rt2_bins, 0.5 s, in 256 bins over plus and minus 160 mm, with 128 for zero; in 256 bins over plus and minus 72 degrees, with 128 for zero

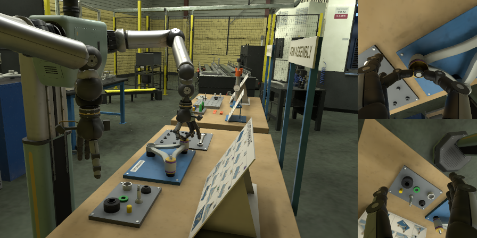R 374 -371 149, -1 0 -100, -71 71 1, 126, tips 0 -75 145, 23 74 147, 0 74 147, -23 74 147. L 513 181 79, 1 -2 -100, -48 -87 1, 18, tips 0 21 129, 23 -78 145, 0 -15 131, -23 -77 145. Base. Camera 856 -1073 499, -28 93 -24, 96 29 3

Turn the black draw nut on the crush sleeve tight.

0 128 128 128 128 128 128 0 128 128 128 128 128 128 128 128 128 128 128 128 127 127 128 128 131 227 202 128 129 128 128 119 123 128 126 128 128 118 123 128 128 128
